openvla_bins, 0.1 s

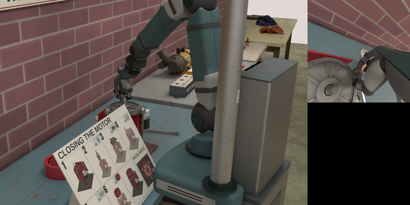R -116 -6 1577, 5 97 25, -59 -18 79, 1, tips 15 35 106, 20 59 108, 6 44 73. Base. Camera 720, 2 -94 -34

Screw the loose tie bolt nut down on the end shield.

128 128 128 128 128 128 0 128 128 128 128 128 128 128 128 128 128 128 128
